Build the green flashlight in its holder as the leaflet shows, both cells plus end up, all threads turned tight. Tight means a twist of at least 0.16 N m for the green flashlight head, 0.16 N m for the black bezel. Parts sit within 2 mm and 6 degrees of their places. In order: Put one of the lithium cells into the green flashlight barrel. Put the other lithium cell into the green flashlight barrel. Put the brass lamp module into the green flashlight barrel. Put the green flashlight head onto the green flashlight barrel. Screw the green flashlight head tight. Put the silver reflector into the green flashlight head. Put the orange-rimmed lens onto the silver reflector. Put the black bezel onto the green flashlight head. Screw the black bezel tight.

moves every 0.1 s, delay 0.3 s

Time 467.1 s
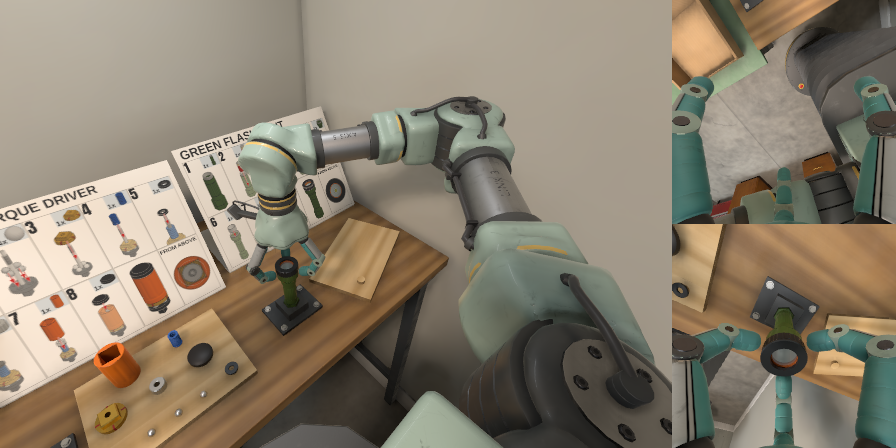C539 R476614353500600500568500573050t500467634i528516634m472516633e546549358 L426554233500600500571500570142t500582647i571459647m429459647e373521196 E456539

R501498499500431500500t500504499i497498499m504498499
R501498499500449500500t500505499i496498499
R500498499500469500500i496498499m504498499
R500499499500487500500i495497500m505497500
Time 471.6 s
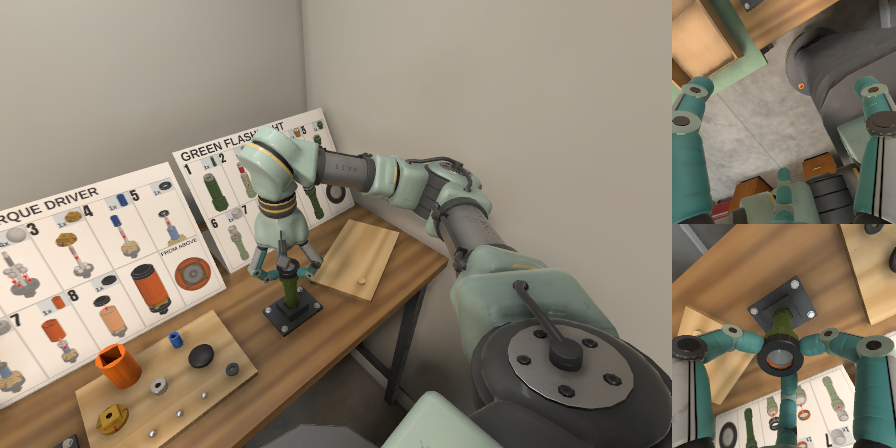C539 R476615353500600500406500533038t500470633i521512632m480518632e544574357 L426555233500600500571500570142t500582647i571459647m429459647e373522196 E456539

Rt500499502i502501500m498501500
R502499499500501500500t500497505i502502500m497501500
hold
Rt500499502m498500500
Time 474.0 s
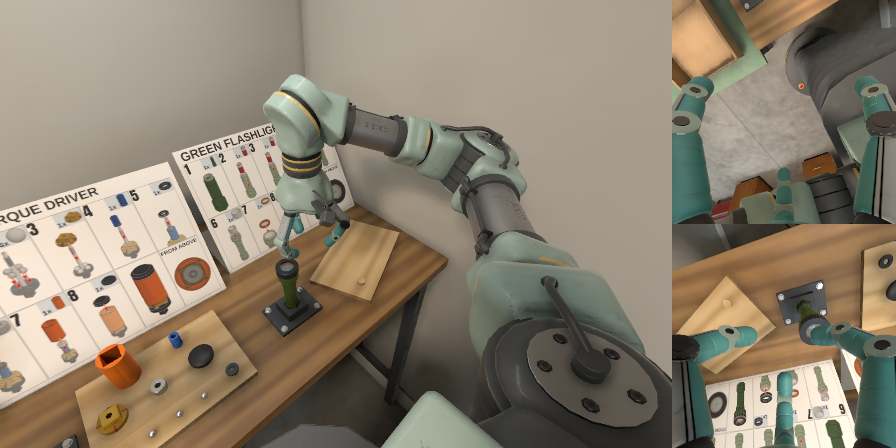C539 R488598358500600500400500500059t500462639i533518639m467520640e555560357 L426555233500600500571500570142t500582647i571459647m429459647e373522196 E456539

R511491503500490499500
hold
hold
hold
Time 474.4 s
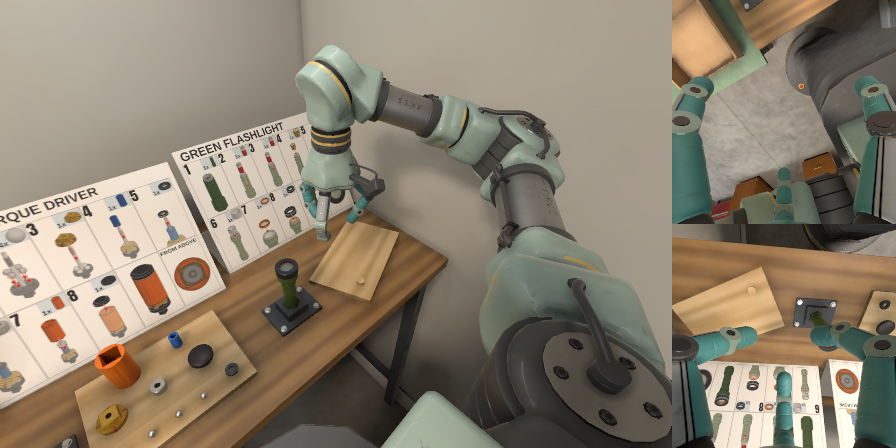C539 R497591361499600500405499469059t500463639i533518639m467519640e564554354 L426555233500600500571500570142t500582647i571459647m429459647e373522196 E456539

hold
hold
hold
hold
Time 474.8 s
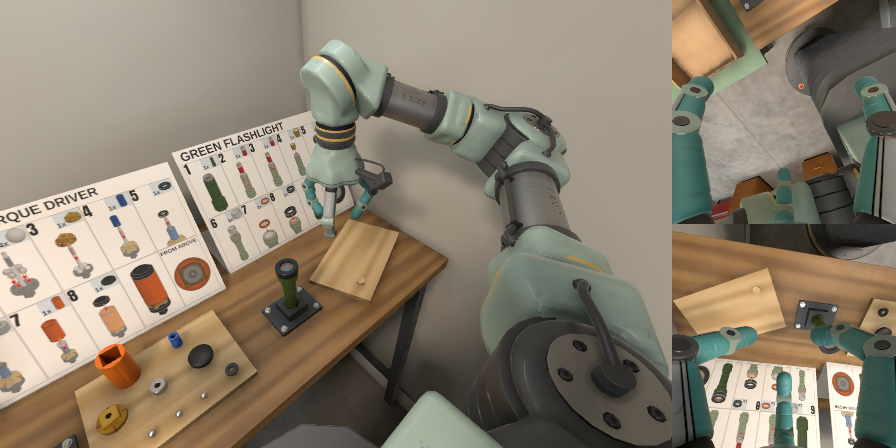C539 R499591362500600500406500465059t500463639i533518639m467519640e565553354 L426555233500600500571500570142t500582647i571459647m429459647e373522196 E456539

hold
hold
hold
hold
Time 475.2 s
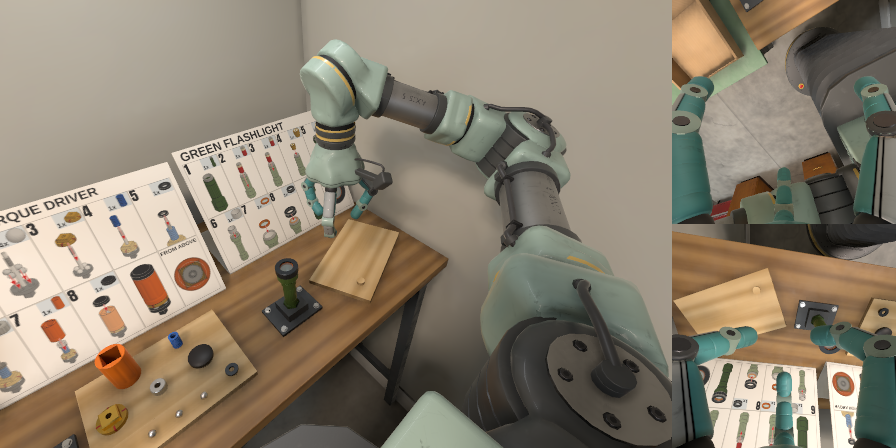C539 R499591362500600500406500465059t500463639i533518639m467519640e565553354 L426555233500600500571500570142t500582647i571459647m429459647e373522196 E456539

hold
hold
hold
hold
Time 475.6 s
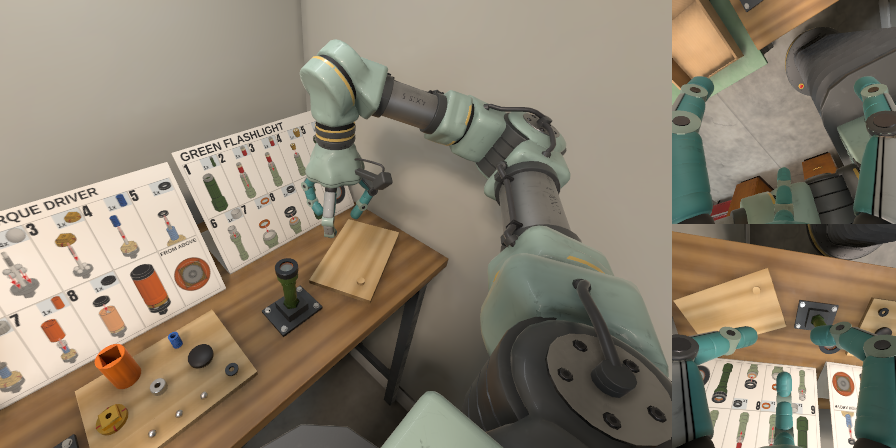C539 R499591362500600500406500465059t500463639i533518639m467519640e565553354 L426555233500600500571500570142t500582647i571459647m429459647e373522196 E456539

done
